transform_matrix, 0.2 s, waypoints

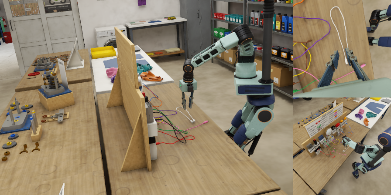R 409 239 96, 9 -19 -98, -90 -43 0, 28. Base. Camera 230 2095 855, 22 -91 -34, -98 -20 -10
matrix: 0.418 -0.904 0.093 0.409 -0.884 -0.428 -0.189 0.239 0.210 -0.003 -0.978 0.096; gripper: 0.028
base: 0.000 0.000 0.000

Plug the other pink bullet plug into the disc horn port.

matrix: 0.409 -0.908 0.086 0.408 -0.888 -0.418 -0.191 0.238 0.209 0.002 -0.978 0.089
